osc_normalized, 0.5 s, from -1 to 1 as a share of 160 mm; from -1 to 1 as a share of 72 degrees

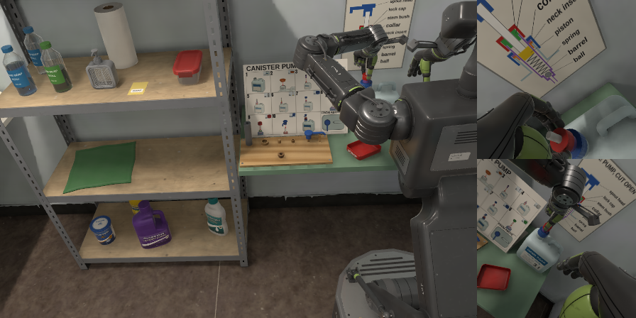R 281 2 1078, 0 0 -100, 100 0 0, 96, tips 15 -12 123, 21 106 124, 4 106 125, -13 107 122, -28 104 102. L 572 65 959, -2 -1 -100, -100 8 1, 29, tips 15 -23 124, 24 -68 126, 6 -68 126, -10 -43 56, -22 -41 51. Base. Camera -793 560 1742, 76 3 -65, -4 -100 -9

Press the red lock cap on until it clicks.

[0.000, 0.000, 0.000, 0.000, 0.000, 0.000, -1.00, 0.000, 0.000, 0.000, 0.000, 0.000, 0.000, 0.000, 0.000, 0.000, 0.000, 0.000, 0.000, 0.000, 0.000, 0.000, -0.004, 0.001, -0.032, 0.000, 0.000, 0.000, 0.34, 0.000, -0.009, 0.000, 0.000, -0.010, 0.000, 0.000, 0.000, 0.000, 0.001, 0.014, 0.026, -0.003, 0.006, 0.019, 0.000, 0.000, 0.000]
